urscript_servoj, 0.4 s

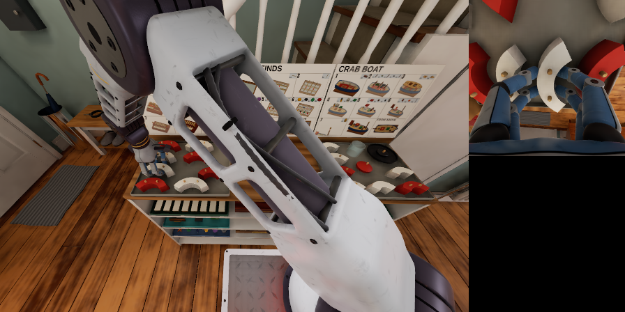R joints -54 47 88 -6 42 -123, 679 509 31, 8 0 -100, -100 -2 -8, 24, tips 19 -19 146, 18 22 146, -18 21 146, -18 -19 146. Torso joints 404. Base. Camera 292 191 552, 66 1 -76, 2 -100 0
servoj([-0.9362, 0.8274, 1.5345, -0.0982, 0.7351, -2.1522])
rq_move(206)
set_thumb([0.019, -0.019, 0.146])
set_index([0.018, 0.022, 0.146])
set_middle([-0.018, 0.021, 0.146])
set_ring([-0.018, -0.019, 0.146])
set_torso([0.404])
set_base([0.000, 0.000, 0.0000])

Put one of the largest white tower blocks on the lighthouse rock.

servoj([-0.9297, 0.7690, 1.5562, -0.0972, 0.7757, -2.1010])
rq_move(237)
set_thumb([0.018, 0.012, 0.130])
set_index([0.018, -0.021, 0.122])
set_middle([-0.018, -0.020, 0.122])
set_ring([-0.018, 0.020, 0.123])
